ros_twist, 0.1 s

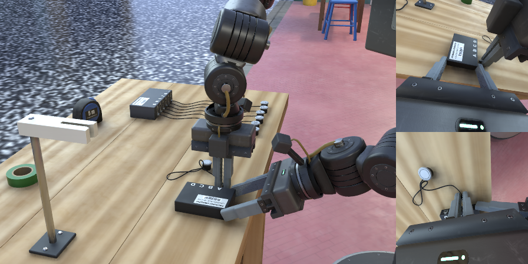R 615 -46 13, 0 0 -100, -70 72 0, 6. L 635 26 19, 61 -63 -49, -72 -69 0, 69. Camera 1010 584 467, -43 -80 -42, -88 48 -1

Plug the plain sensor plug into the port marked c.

right_twist: {linear: {x: 0.001, y: 0.000, z: -0.021}, angular: {x: 0.00, y: 0.00, z: 0.00}}
right_gripper: {position: 0.005}
left_twist: {linear: {x: 0.000, y: 0.000, z: 0.000}, angular: {x: 0.00, y: 0.00, z: 0.00}}
left_gripper: {position: 0.059}
